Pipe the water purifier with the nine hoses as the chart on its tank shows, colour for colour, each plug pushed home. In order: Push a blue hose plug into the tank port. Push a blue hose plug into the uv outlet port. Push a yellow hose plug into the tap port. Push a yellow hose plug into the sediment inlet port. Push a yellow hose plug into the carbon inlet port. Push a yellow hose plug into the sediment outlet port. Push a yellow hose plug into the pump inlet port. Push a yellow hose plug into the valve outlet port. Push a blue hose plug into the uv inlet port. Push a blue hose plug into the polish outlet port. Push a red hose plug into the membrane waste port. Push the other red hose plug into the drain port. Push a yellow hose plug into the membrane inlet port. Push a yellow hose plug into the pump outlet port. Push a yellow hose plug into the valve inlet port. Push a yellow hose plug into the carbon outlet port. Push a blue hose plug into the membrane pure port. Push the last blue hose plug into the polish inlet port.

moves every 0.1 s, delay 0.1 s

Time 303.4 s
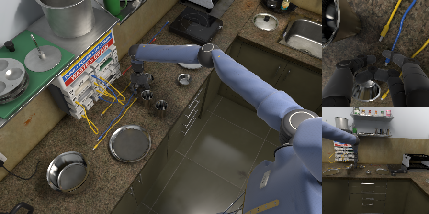C557 R461874527500600499402500520000t500490669i515528679m485474619e554751485

R488498499
R496495499i500505499
R502488499e494495497
R507479499i500499499e504489504
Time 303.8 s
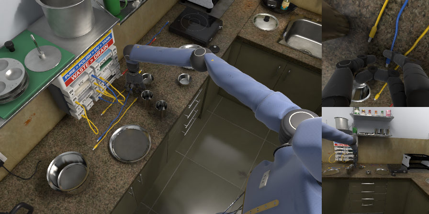C557 R456873528500600500402500520000t500490669i515532678m485474619e550750483

R510471498i500497500
R510472497
R507480498e501491502
R503488498e494494498
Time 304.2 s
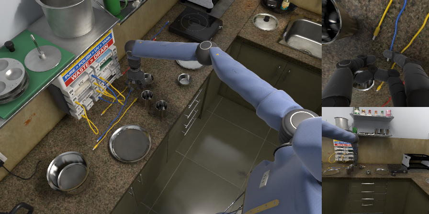C557 R459863527500600500402499520000t500490669i515530678m485474619e557744488

Ri500499500
hold
hold
hold
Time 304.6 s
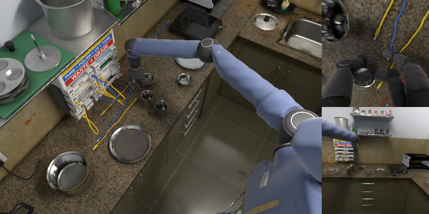C557 R459862527500600500402500520000t500490669i515529678m485474619e557743488

hold
hold
R502498498
hold
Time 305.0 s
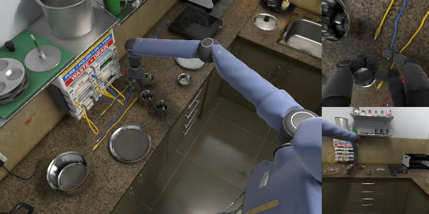C557 R460861528500600500402500520000t500490669i515529678m485474619e557743488

hold
hold
R501494498501501500500
R500489498502503501500
R498482497504506502500
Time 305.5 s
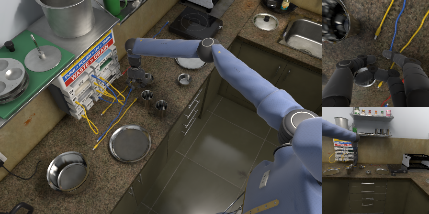C557 R460860527499600501402499522000t500490669i515529678m485474619e558742489

R496477497506509503500
R493474497509513504500
R492477496512516505500
R490486496513517507500
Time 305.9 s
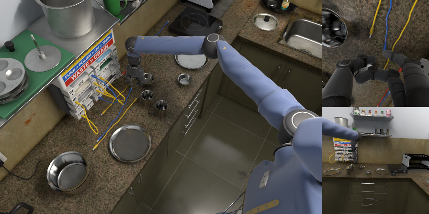C557 R457851527495599514408490538000t500490669i515529678m485474619e564738492

R489496496513518509500
R489511496513518510500
R491522496512517510500e496516496
R493529496510513508500
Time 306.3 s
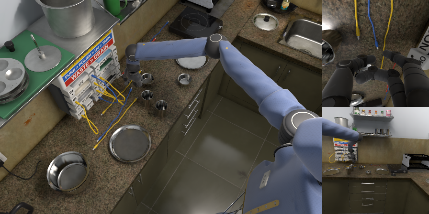C557 R452854527489594533423471557000t500490669i515529678m485474619e566742493

R495529497507509507500
R497526497505506505500
R499520498503504504500
R499513498502503503500
